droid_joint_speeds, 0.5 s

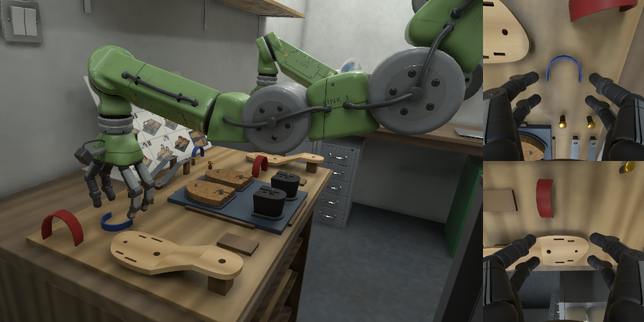R joints 9 -20 80 53 121 147 112, 481 -258 113, 0 0 -100, 100 0 0, 73, tips 19 -45 146, 18 44 146, -18 44 146, -18 -45 147. L joints 3 16 43 45 135 128 -49, 597 220 53, 1 -1 -100, 100 0 1, 68, tips 19 42 147, 18 -42 147, -18 -42 147, -18 42 147. Torso joints 766. Base. Camera 155 671 365, 36 -87 -33, -91 -41 7

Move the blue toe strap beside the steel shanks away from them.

[0.00, 0.00, 0.00, 0.00, 0.00, 0.00, 0.00, 0.43, 0.000, 0.000, 0.000, 0.000, 0.000, 0.000, 0.000, 0.000, 0.000, 0.000, 0.000, 0.000, -0.01, 0.03, -0.06, -0.03, 0.02, -0.06, 0.01, 0.45, 0.000, 0.000, 0.000, 0.000, 0.000, 0.000, 0.000, 0.000, 0.000, 0.000, 0.000, 0.000, 0.000, 0.000, 0.000, 0.000]
